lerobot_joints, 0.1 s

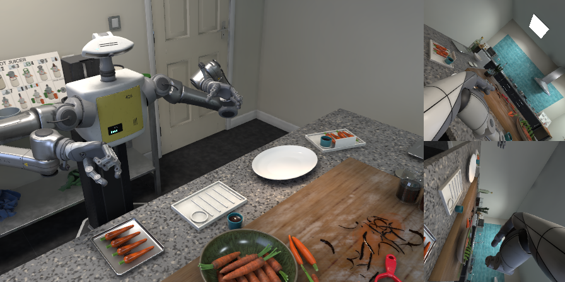R joints 16 98 -16 126 5 -13 30, 624 -364 205, 92 -16 -35, 28 91 32, 11, tips 15 31 134, 17 70 135, 7 47 80, -10 43 71. L joints 31 57 16 144 -132 79 -53, 521 213 235, 63 -77 -8, -77 -64 5, 104, tips 9 10 133, 25 -112 135, 6 -113 135, -11 -113 131. Torso joints 585. Base. Camera 1386 -763 777, -60 63 -49, 72 69 1
{"right_j1.pos": 15.8, "right_j2.pos": 98.2, "right_j3.pos": -15.9, "right_j4.pos": 125.6, "right_j5.pos": 5.4, "right_j6.pos": -12.9, "right_j7.pos": 30.1, "right_grip.pos": 11, "right_thumb_x.pos": 15.3, "right_thumb_y.pos": 31.0, "right_thumb_z.pos": 134.3, "right_index_x.pos": 16.8, "right_index_y.pos": 69.8, "right_index_z.pos": 135.3, "right_middle_x.pos": 6.7, "right_middle_y.pos": 47.2, "right_middle_z.pos": 80.4, "right_ring_x.pos": -10.4, "right_ring_y.pos": 43.4, "right_ring_z.pos": 71.4, "left_j1.pos": 31.3, "left_j2.pos": 57.4, "left_j3.pos": 16.1, "left_j4.pos": 143.5, "left_j5.pos": -132.0, "left_j6.pos": 79.0, "left_j7.pos": -52.6, "left_grip.pos": 100, "left_thumb_x.pos": 8.8, "left_thumb_y.pos": 9.9, "left_thumb_z.pos": 133.1, "left_index_x.pos": 24.9, "left_index_y.pos": -112.5, "left_index_z.pos": 134.8, "left_middle_x.pos": 6.5, "left_middle_y.pos": -112.5, "left_middle_z.pos": 135.3, "left_ring_x.pos": -11.4, "left_ring_y.pos": -113.3, "left_ring_z.pos": 131.3, "t1.pos": 585.4, "forward.pos": 0.0, "left.pos": 0.0, "turn_left.pos": 0.0}

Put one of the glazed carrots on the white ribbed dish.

{"right_j1.pos": 25.6, "right_j2.pos": 94.8, "right_j3.pos": -24.2, "right_j4.pos": 128.7, "right_j5.pos": 16.7, "right_j6.pos": -28.0, "right_j7.pos": 39.8, "right_grip.pos": 11, "right_thumb_x.pos": 15.9, "right_thumb_y.pos": 31.4, "right_thumb_z.pos": 134.5, "right_index_x.pos": 16.6, "right_index_y.pos": 70.3, "right_index_z.pos": 135.4, "right_middle_x.pos": 6.7, "right_middle_y.pos": 47.1, "right_middle_z.pos": 80.7, "right_ring_x.pos": -10.4, "right_ring_y.pos": 43.5, "right_ring_z.pos": 71.5, "left_j1.pos": 31.3, "left_j2.pos": 57.4, "left_j3.pos": 16.1, "left_j4.pos": 143.5, "left_j5.pos": -132.0, "left_j6.pos": 78.9, "left_j7.pos": -52.7, "left_grip.pos": 100, "left_thumb_x.pos": 8.8, "left_thumb_y.pos": 9.9, "left_thumb_z.pos": 133.1, "left_index_x.pos": 24.9, "left_index_y.pos": -112.5, "left_index_z.pos": 134.8, "left_middle_x.pos": 6.5, "left_middle_y.pos": -112.5, "left_middle_z.pos": 135.3, "left_ring_x.pos": -11.4, "left_ring_y.pos": -113.3, "left_ring_z.pos": 131.3, "t1.pos": 585.4, "forward.pos": -0.1, "left.pos": 0.0, "turn_left.pos": 0.0}
